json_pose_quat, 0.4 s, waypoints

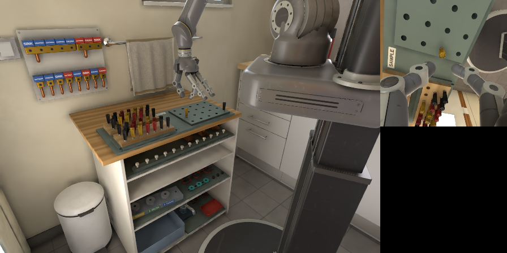R 488 -265 142, -5 1 -100, -97 24 5, 26, tips 0 -26 176, 30 124 157, 0 23 178, -30 125 157. Base. Camera 63 660 485, 36 -82 -45, -91 -40 1
{"arm": {"position": [0.488, -0.265, 0.142], "rotation": [0.016, 0.616, -0.787, -0.019], "gripper": 0.026, "thumb": [0.000, -0.026, 0.176], "index": [0.030, 0.124, 0.157], "middle": [0.000, 0.023, 0.178], "ring": [-0.030, 0.125, 0.157]}, "base": [0.000, 0.000, 0.000]}

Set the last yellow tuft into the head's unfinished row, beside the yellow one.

{"arm": {"position": [0.489, -0.265, 0.097], "rotation": [0.016, 0.627, -0.779, -0.020], "gripper": 0.025, "ring": [-0.030, 0.125, 0.156]}}
